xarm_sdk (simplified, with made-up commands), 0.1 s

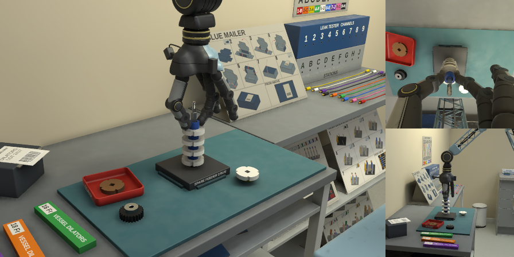R 636 38 151, 0 0 -100, -1 -100 0, 22, tips 0 -24 175, 30 100 175, 0 21 178, -30 99 175. Camera -60 639 505, 70 -60 -38, -65 -76 2
arm.set_servo_cartesian([636.4, 38.1, 150.9, -179.8, 0.0, -0.5])
arm.set_gripper_position(122)
arm.move_thumb(0.0, -23.8, 175.2)
arm.move_index(30.3, 99.9, 174.6)
arm.move_middle(0.0, 21.3, 177.6)
arm.move_ring(-30.3, 99.2, 174.7)

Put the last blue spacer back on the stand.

arm.set_servo_cartesian([636.4, 38.0, 151.7, -179.8, 0.0, -0.5])
arm.set_gripper_position(125)
arm.move_thumb(0.0, -24.2, 175.0)
arm.move_index(30.3, 99.8, 174.7)
arm.move_middle(0.0, 21.2, 177.2)
arm.move_ring(-30.3, 99.4, 174.8)
